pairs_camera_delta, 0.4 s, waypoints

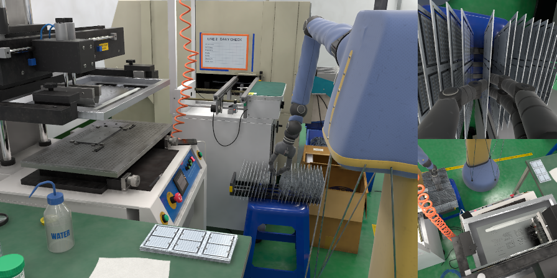R 364 175 2137, -28 89 36, -94 -33 9, 0, tips 0 -10 176, 15 10 178, -15 10 178. Camera 1413, 1 -95 -32

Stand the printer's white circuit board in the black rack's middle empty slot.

position x=+2 y=-29 z=-11 rotation rx=+0.3 ry=+0.1 rz=+0.8 grip=+4 thumb thumb_x=+0 thumb_y=-3 thumb_z=-1 index index_x=+0 index_y=+3 index_z=+0 middle middle_x=+0 middle_y=+3 middle_z=+0
